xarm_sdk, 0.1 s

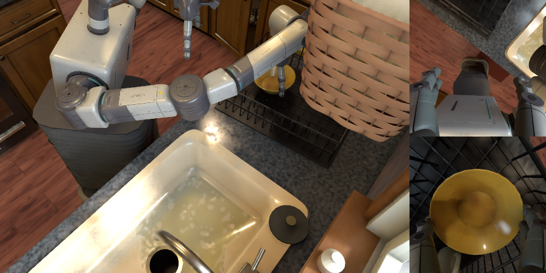R 699 33 229, 4 2 -100, -32 95 1, 126, tips 0 -81 141, 12 80 143, -12 76 145. L 413 -36 430, 0 0 -100, 0 -100 0, 126, tips 0 75 145, 12 -74 147, -12 -74 147. Camera 551 -827 1050, -7 57 -82, 99 12 0
right.set_servo_cartesian([699.5, 32.9, 228.8, 179.6, 2.4, -161.5])
right.set_gripper_position(850)
right.move_thumb(0.0, -81.2, 141.5)
right.move_index(11.5, 80.1, 142.6)
right.move_middle(-11.5, 76.5, 144.8)
left.set_servo_cartesian([413.4, -36.3, 430.1, -179.9, 0.1, 0.0])
left.set_gripper_position(850)
left.move_thumb(0.0, 75.1, 145.4)
left.move_index(11.5, -74.0, 146.6)
left.move_middle(-11.5, -74.0, 146.6)

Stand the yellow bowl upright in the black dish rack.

right.set_servo_cartesian([699.2, 32.1, 229.4, 180.0, 2.3, -161.5])
right.move_thumb(0.0, -61.1, 148.7)
right.move_index(11.5, 64.1, 148.6)
right.move_middle(-11.5, 59.8, 150.0)
left.set_servo_cartesian([413.2, -36.2, 430.2, -179.9, 0.1, 0.0])
